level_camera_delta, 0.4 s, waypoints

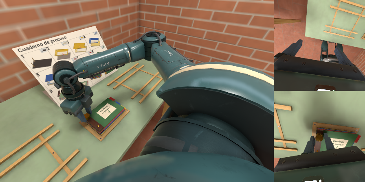R -210 408 290, 0 100 -1, 26 0 97, 32. L -390 144 -149, 0 100 0, 59 0 81, 110. Base. Head -54 43. Camera 465, 0 68 73, 100 0 0

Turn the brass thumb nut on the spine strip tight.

R500500500500435500485 L500500500 B500500500
